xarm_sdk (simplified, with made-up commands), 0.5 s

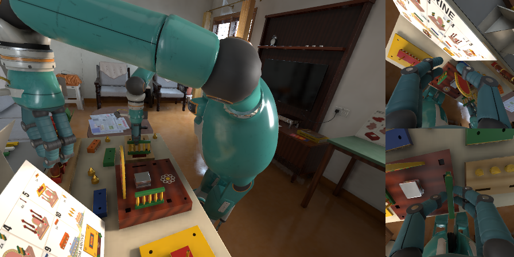R 409 95 167, 0 -1 -100, 23 -97 0, 8, tips 0 -12 145, 12 13 146, -12 14 146. L 465 504 343, 1 1 -100, 85 -52 0, 25, tips 0 22 146, 12 -20 147, -12 -21 147. Base. Camera 241 795 539, -9 -92 -38, -99 5 12
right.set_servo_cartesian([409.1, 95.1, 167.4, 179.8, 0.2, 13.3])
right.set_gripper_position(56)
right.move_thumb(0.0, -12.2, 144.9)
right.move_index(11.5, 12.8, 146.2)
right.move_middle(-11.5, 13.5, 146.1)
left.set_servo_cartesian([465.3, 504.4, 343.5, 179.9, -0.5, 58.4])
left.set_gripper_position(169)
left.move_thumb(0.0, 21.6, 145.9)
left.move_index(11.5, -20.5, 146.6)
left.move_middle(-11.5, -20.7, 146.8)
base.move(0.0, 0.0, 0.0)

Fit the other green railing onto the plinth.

right.set_servo_cartesian([408.7, 109.8, 137.2, 180.0, 0.1, 20.6])
right.set_gripper_position(0)
right.move_thumb(0.0, -1.6, 140.0)
right.move_index(11.5, 4.1, 143.2)
right.move_middle(-11.5, 6.8, 143.1)
left.set_servo_cartesian([465.6, 503.9, 343.3, 179.9, -0.4, 58.4])
left.set_gripper_position(170)
left.move_thumb(0.0, 21.7, 145.9)
left.move_index(11.5, -20.6, 146.6)
left.move_middle(-11.5, -20.8, 146.7)
